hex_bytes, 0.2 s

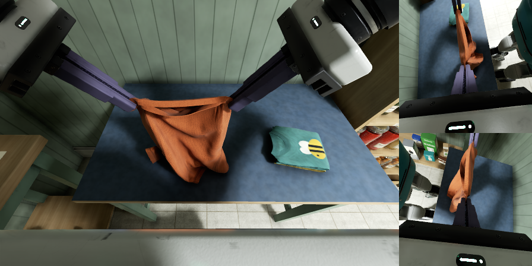R 71 209 223, -54 84 11, 0 -14 99, 3. L -139 209 222, 54 84 12, 0 14 -99, 3. Base. Head 0 54. Camera 480, 0 81 58, 100 0 0

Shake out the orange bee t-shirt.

8788548B082A7FD7FCFDB72D7B77DC7F07EC7E0FFF800800800800800
